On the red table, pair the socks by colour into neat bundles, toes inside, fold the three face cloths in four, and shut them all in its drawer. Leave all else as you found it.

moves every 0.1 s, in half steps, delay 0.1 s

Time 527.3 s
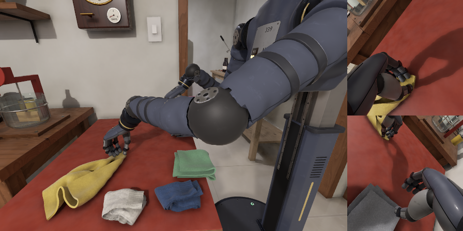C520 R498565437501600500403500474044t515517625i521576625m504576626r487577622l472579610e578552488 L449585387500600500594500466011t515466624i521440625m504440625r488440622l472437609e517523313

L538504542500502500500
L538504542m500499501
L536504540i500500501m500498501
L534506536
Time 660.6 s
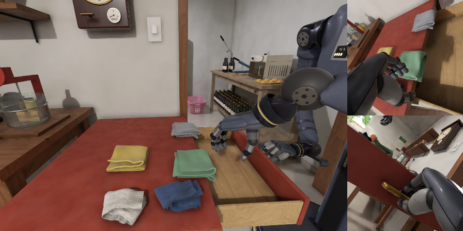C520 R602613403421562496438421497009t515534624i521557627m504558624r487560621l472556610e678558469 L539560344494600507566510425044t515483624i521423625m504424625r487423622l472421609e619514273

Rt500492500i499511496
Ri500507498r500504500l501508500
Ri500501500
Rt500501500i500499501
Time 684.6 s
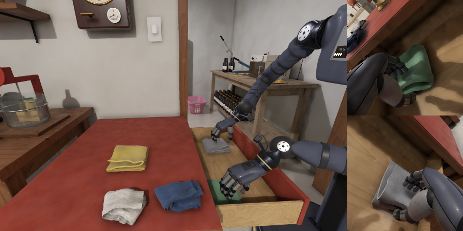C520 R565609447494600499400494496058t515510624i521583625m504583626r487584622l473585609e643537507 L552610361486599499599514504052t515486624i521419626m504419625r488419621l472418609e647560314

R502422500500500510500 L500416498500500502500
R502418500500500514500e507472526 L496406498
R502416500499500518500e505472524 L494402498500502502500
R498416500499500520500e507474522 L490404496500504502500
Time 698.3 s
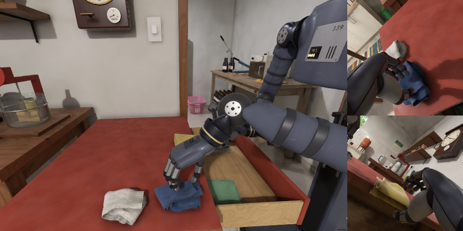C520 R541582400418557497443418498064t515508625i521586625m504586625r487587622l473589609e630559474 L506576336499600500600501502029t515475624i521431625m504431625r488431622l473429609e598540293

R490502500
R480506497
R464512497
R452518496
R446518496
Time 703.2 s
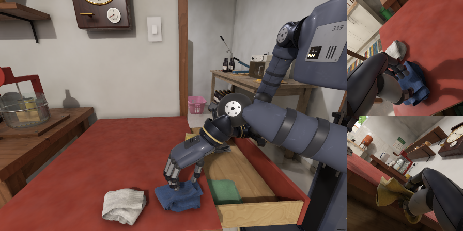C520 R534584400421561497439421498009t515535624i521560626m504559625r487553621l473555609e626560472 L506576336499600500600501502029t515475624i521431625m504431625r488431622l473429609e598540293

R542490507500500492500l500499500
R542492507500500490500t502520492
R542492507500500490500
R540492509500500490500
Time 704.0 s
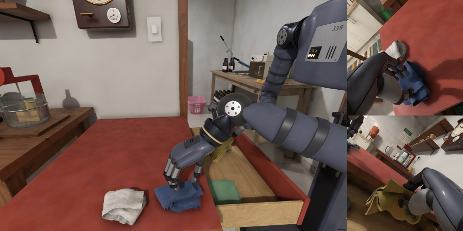C520 R551581403430571497429430497009t515535624i521559626m504559625r488552621l473554609e637558478 L506576336499600500600501502029t515475624i521431625m504431625r488431622l473429609e598540293

R506498502500502498500
R502500500
hold
hold
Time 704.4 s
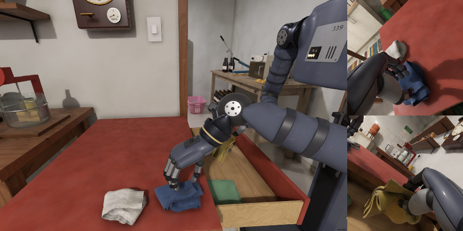C520 R551581403431572497428430498009t515535624i521559626m504559625r488552621l473554609e638558478 L506576336499600500600501502029t515475624i521431625m504431625r488431622l473429609e598540293

hold
hold
hold
hold
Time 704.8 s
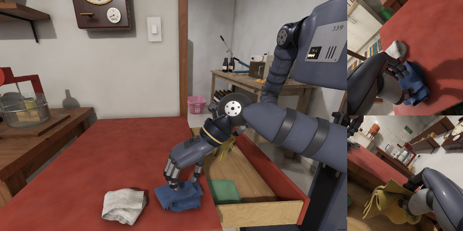C520 R551581403430572497428430498009t515535624i521559626m504559625r488552621l473554609e638558478 L506576336499600500600501502029t515475624i521431625m504431625r488431622l473429609e598540293

hold
R496500500
R492500500
R484500501500498502500
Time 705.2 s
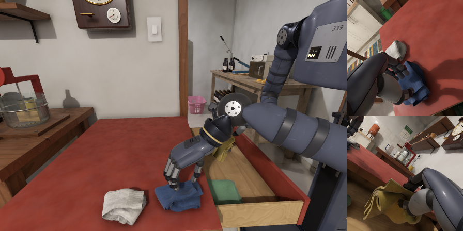C520 R550581403430572497428430498009t515535624i521559626m504559625r488552621l473554609e638558478 L506576336499600500600501502029t515475624i521431625m504431625r488431622l473429609e598540293

R476500501500498504500
R470498501500500504500e476500499
R470498501500500504500
R470500501500500504500m500493498
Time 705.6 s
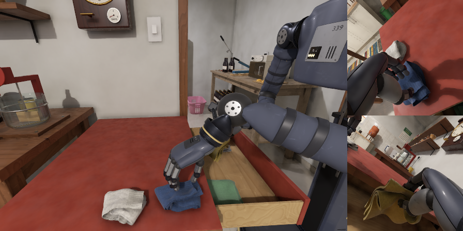C520 R545581403428570497430428497009t515535624i521560626m504559625r488552621l473554609e633558478 L506575336499600500600501502029t515475624i521431625m504431625r488431622l473429609e598540293

R468500501500500504500
R468500499500500504500
R468500499500500506500i500485495
R468504499500500506500
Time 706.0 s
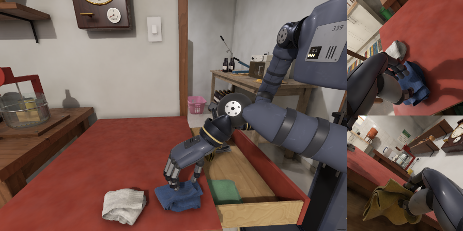C520 R538581404426567497433426497009t515535624i521559626m503558626r488552621l473554609e629559476 L506576336499600500600501502029t515475624i521431625m504431625r488431622l473429609e598540293

R466508499l500499500
R468514499500500504500t502522492m501493497
R474520499500500504500
R486524500
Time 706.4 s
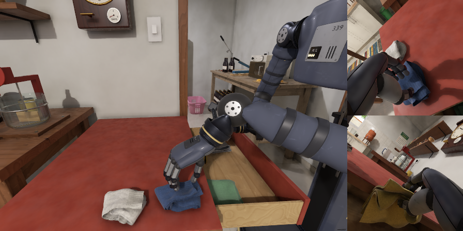C520 R531584403424565497435424497009t516535624i522559626m504558626r488552621l473553609e625559474 L506576336499600500600501502029t515475624i521431625m504431625r488431622l473429609e598540293

R496524500500500498500
R506526500500500494500
R512530500500500492500
R516530501500500490500e504500504
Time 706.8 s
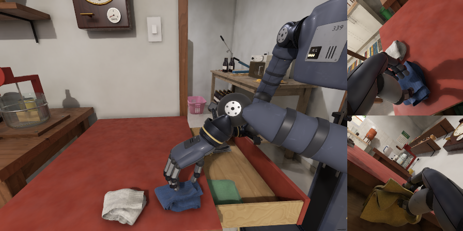C520 R532590403426567497433426497009t516535624i522559626m504558626r488552621l473553609e626559473 L506576336499600500600501502029t515475624i521431625m504431625r488431622l473429609e598540293

R518528501500500490500
R520524501500500490500
R524524501500500490500
R526518501500500490500
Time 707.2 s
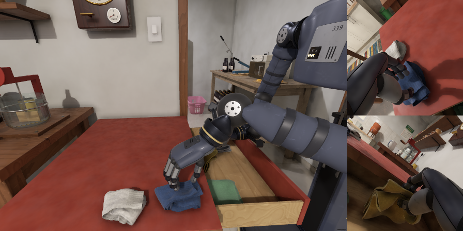C520 R536596403431573497428431497009t516535624i522559626m504558626r488552621l473553609e628559474 L506576336499600500600501502029t515475624i521431625m504431625r488431622l473429609e598540293

R528516501500500488500
R528514501500500488500i498486495
R526510501500500488500
R528508501500500488500
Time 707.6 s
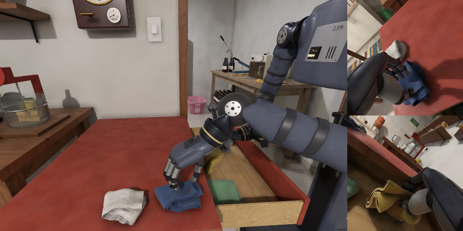C520 R542599403438578497422437497009t516534625i522558626m504557625r488552621l473553609e631559474 L506576336499600500600501502029t515475624i521431625m504431625r488431622l473429609e598540293

R530508501500500486500
R530506503502500486500t502524491
R530504503502500486500
R530504501500500486500l500499500
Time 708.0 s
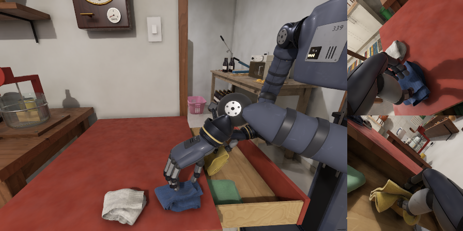C520 R549601404446584498416446496009t516534625i522558626m504557625r488552621l473553609e635559476 L506576336499600500600501502029t515475624i521431625m504431625r488431622l473429609e598540293

R526502501500500488500
R518500501500500490500e502498508
R510500500
R504500500i498486495m500494498
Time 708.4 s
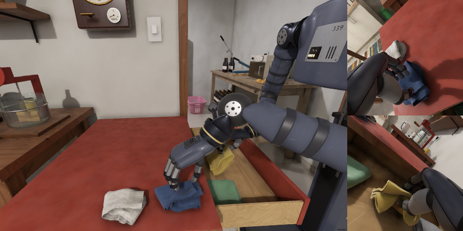C520 R553601404451587498413451496009t516534625i522557626m504557625r488552621l473552609e636559477 L506576336499600500600501502029t515475624i521431625m504431625r488431622l473429609e598541293

R502500500500500498500
hold
hold
hold
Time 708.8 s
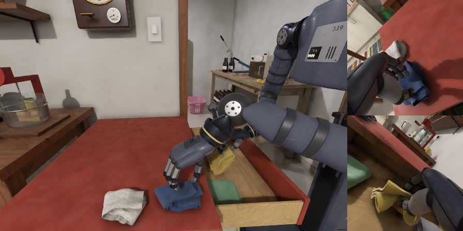C520 R553601404452588498412452496009t515533625i520557626m504556625r488552621l473552609e636559477 L506576336499600500600501502029t515475624i521431625m504431625r488431622l473429609e598541293

R504506500500500494500
R510510500500500486500m501494498
R512512500501500484500
R512514500501500482500
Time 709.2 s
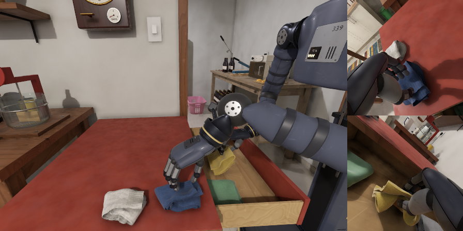C520 R555603404458591498409458496009t515533625i520557626m504556625r488552621l473552609e636559477 L506576336499600500600501502029t515475624i521431625m504431625r488431622l473429609e598541293

R510514500501502482500t502525491
R508512498501500484500
R508514498500500486500
R506514500502500486500
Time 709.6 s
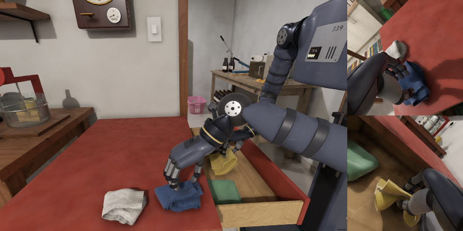C520 R557606404469595498405469496009t515533625i520557626m505556625r488551621l473552609e635559476 L506576336499600500600501502029t515475624i521431625m504431625r488431622l473429609e598541293

R506514500500500486500t502526490m500494497
R504514500500500486500i500486495
R500514500500500490500
R498514500500500494500
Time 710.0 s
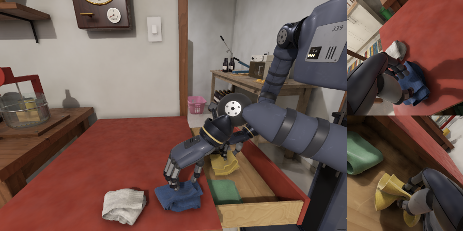C520 R558609404478597499403478496008t516533625i521556626m504555625r488551621l473552609e634559475 L506576336499600500600501502029t515475624i521431625m504431625r488431622l473429609e598541293

R496514502500500496500
R496512502500500496500
R494510500500500496500l500499500
R494510500500500496500
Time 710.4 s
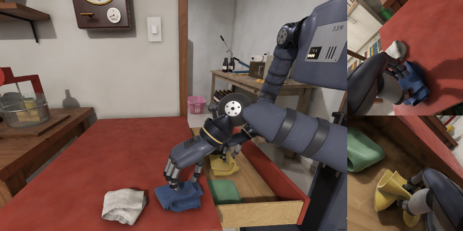C520 R558612404480598499402480496008t516533625i522556626m504555625r488551621l473552609e633559475 L506576336499600500600501502029t515475624i521431625m504431625r488431622l473429609e598541293

R494510500
R494508500500500498500
R494508500
R494508500500500498500
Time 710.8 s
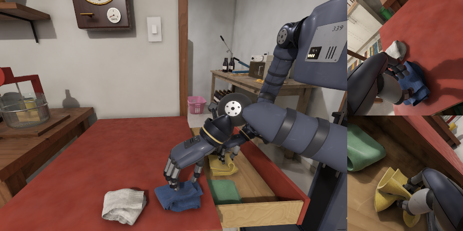C520 R556614404482598499402482496008t516532625i522556626m504555625r488551621l473551609e632560474 L506576336499600500600501502029t515475624i521431625m504431625r488431622l473429609e598541293

Rt501521493i499490496m500496499r500501500l499502500
R502502500500500496500t500510497i499498498m500501500r500506501l499505500
R504500500t499503499i499503500m500504501r500508501l499507500
R504500500t499502499i499504500m500504500r500508501l500509500
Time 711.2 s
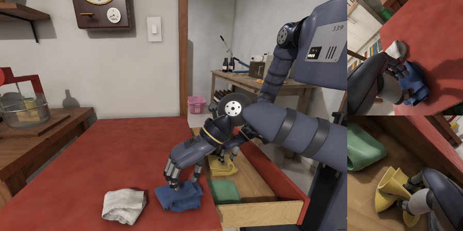C520 R556614404483599499402483496011t516532625i521558626m504558625r488556621l472556609e632560474 L506576336499600500600501502029t515475624i521431625m504431625r488431622l473429609e598541293

R504500500500500496500t499501499i500504500m500505500r500506500e494498504
R504500500i500504499m499505500r500504500l500506500e492498504
R504500500t499499498i500505499m499506500r500504500l500506500
R506500500500500498500i500505499m499506500r500504500l500505500
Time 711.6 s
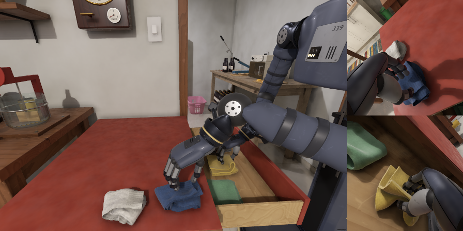C520 R557614404485599499401485496018t515531624i521563625m504563625r488562622l472564609e631559474 L506576336499600500600501502029t515475624i521431625m504431625r488431622l473429609e598541293

R506498500500500496500t500496499i500506500m500507500r500504500l500505500
R504498500t500493499i500507500m500508500r500506500l500505500
R502498500500500498500t500494500i500506500m501505500r500504500l500504500
R504498500t500495501i500503501r500505500l500505500
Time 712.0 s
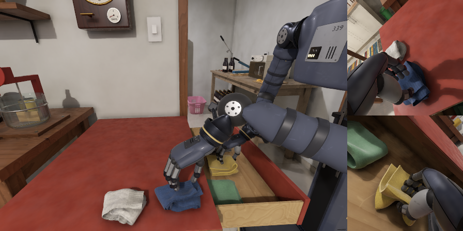C520 R558614404487599499401487496032t514525623i521571625m504572625r488569622l473570609e631559475 L506576336499600500600501502029t515475624i521431625m504431625r488431622l473429609e598541293

R504498500500500498500
R506500500t501500501i500501501r499500500l499500500
R504500500500500498500t501500500i500501500m500501500r500499500l500499500
R504500500t500498500i500502499m500503500r500503500l500503500
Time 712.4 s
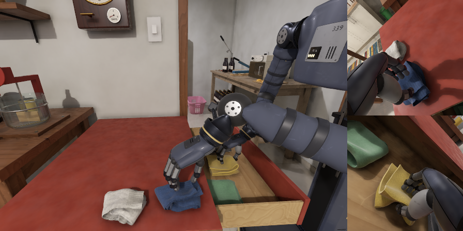C520 R560614404488599499401488496035t515523624i521573626m504572625r487570622l472572609e631559475 L506576336499600500600501502029t515475624i521431625m504431625r488431622l473429609e598541293

R504498500502500498500t500495500i500503499m500504500r500506500l500506500
R506498502t500495500i500503500r500506500l500506500
R506498500500500498500t500494500i500504500m500504500r500506500l500506500
R504500500i500504500
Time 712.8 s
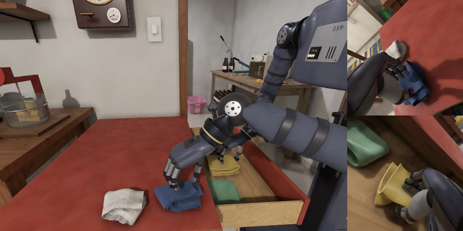C520 R561613404489599500401489496044t515518624i521576625m504577625r487577622l472579609e632559475 L506576336499600500600501502029t515475624i521431625m504431625r488431622l473429609e598541293

R504500500500500498500t500495500i500504500m500504500r500505500l500504500
R504500500i500503500m500503500l500503500
R504498500500500498500t500495500i500504500m500505500r500504500l500504500
R504498500r500503500l500503500
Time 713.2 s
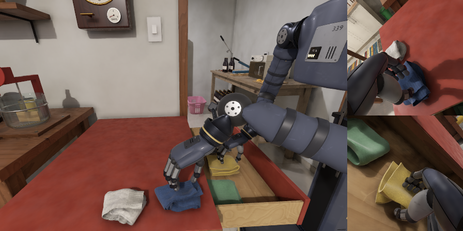C520 R561613404491600500401491496054t515513624i521581625m504581625r487582622l472584609e632559475 L506576336499600500600501502029t515475624i521431625m504431625r488431622l473429609e598541293

hold
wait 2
R500502500
R498504502500500498500
R498504502
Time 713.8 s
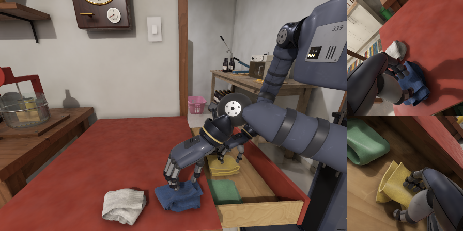C520 R562614404491600500400491496058t515510624i521583625m504584625r487584622l472586609e632559475 L506576336499600500600501502029t515475624i521431625m504431625r488431622l473429609e598541293

hold
R498504500
R498504500
R494502502
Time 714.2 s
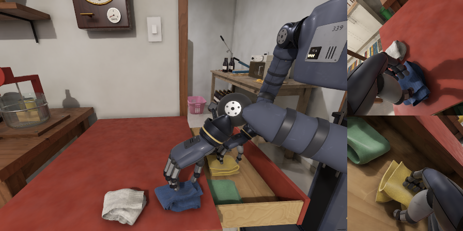C520 R561614404492600500400492496058t515510624i521583625m504584625r487584622l472586609e632559475 L506576336499600500600501502029t515475624i521431625m504431625r488431622l473429609e598541293

R488500504
R486500504
R486502504
R488502502
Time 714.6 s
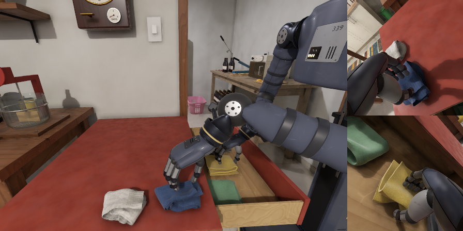C520 R559614405492600500400492496058t515510624i521583625m504584625r487584622l472586609e630559475 L506576336499600500600501502029t515475624i521431625m504431625r488431622l473429609e598541293

R486500502
R486498502
R484500503i500501501m500500501
R484500503
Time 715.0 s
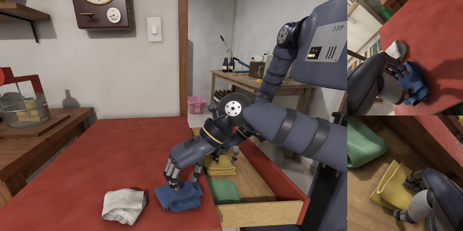C520 R556614405492600500400492496058t515510624i521583625m504584625r487584622l472586609e628559474 L506576336499600500600501502029t515475624i521431625m504431625r488431622l473429609e598541293

R484500501
R484500501
R484500501
R484500501
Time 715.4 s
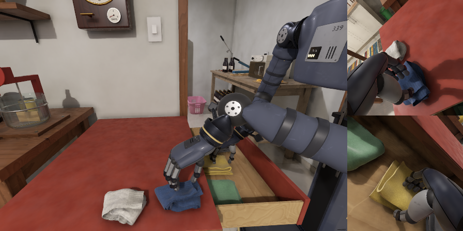C520 R553614406492600500400492496059t515510624i521583626m504583626r487584622l472586609e626559474 L506576336499600500600501502029t515475624i521431625m504431625r488431622l473429609e598541293

R486500502m499500499
R486500502i500500499
R484500503e484496501
R484500503
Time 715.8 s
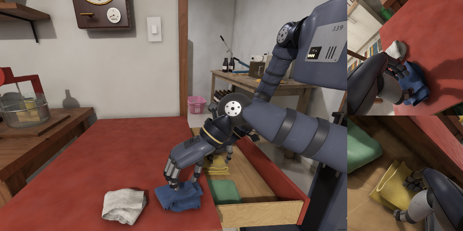C520 R549614406492600500400492496058t515510624i521583625m503583625r487584622l472586609e624559474 L506576336499600500600501502029t515475624i521431625m504431625r488431622l473429609e598540293

R484500501
Rm501500500
R496500500
hold
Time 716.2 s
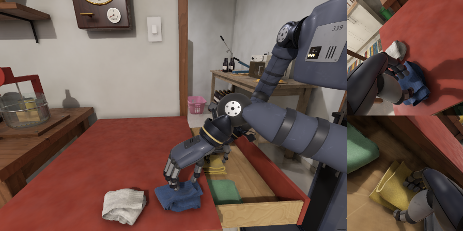C520 R547615406492600500400492496058t515510624i521583625m504583625r487584622l472586609e622559474 L506576336499600500600501502029t515475624i521431625m504431625r488431622l473429609e598540293

hold
R504492500i500501501m500500501
R506482500 L498502500
R508464502500500502500 L498504500500500502500
R510446506500500504500i500499500 L500504502
